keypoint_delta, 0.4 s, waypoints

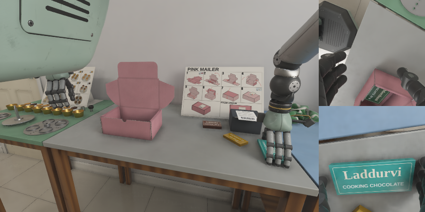R 392 331 495, 0 100 0, -34 0 -94, 126, tips 0 -84 140, 23 82 141, 0 82 141, -23 83 142. L -382 171 625, 10 99 -3, -9 4 100, 85, tips 0 52 145, 23 -50 147, 0 -51 147, -23 -51 147. Base. Camera 1121, -1 31 95, 100 2 0

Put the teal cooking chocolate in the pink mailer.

R500499499498499494502500507t500514504i500484505m500484505r500484505 L500500500500499496500500505t500499500i500500500m500500500r500500500
